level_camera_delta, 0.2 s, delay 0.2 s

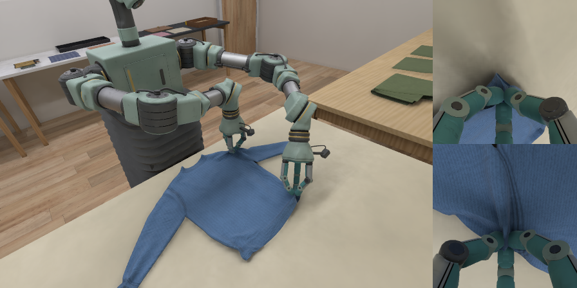R 24 566 734, 3 100 3, -97 4 -22, 3, tips 0 -8 147, 9 6 147, -8 6 148. L 197 559 497, -10 85 -52, 65 -34 -68, 1, tips 0 7 147, 8 -5 147, -8 -6 147. Base. Camera 601, -5 59 80, 100 8 0

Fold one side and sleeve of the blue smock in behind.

R489479489508500493523t500524484i472482477m529482475 L495491494513515475527t500475484i470518476m528517476 B500500500
